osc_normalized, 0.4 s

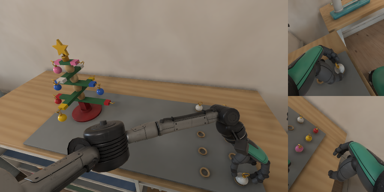R 519 -360 185, 0 1 -100, 100 0 0, 48, tips 15 15 124, 24 78 126, 6 78 125, -10 40 66, -22 39 59. L 402 -227 50, -29 0 -96, 0 100 0, 38, tips 15 -20 125, 24 -73 126, 7 -73 126, -10 -40 66, -22 -39 59. Base. Head 14 30. Camera 155 22 523, 75 21 -62, 24 -97 -4

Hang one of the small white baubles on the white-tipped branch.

[0.000, 0.000, 0.000, 0.000, 0.000, 0.000, -0.01, 0.000, 0.000, 0.000, 0.000, 0.000, 0.000, 0.000, 0.000, 0.000, 0.000, 0.000, 0.000, 0.000, 0.000, 0.000, 0.000, -0.002, -0.074, 0.000, 0.000, 0.000, 0.73, 0.001, -0.038, 0.000, 0.000, 0.059, 0.000, 0.003, 0.052, 0.000, 0.000, 0.000, 0.000, 0.000, 0.000, 0.000, 0.000, 0.000, 0.000, 0.000, 0.000]
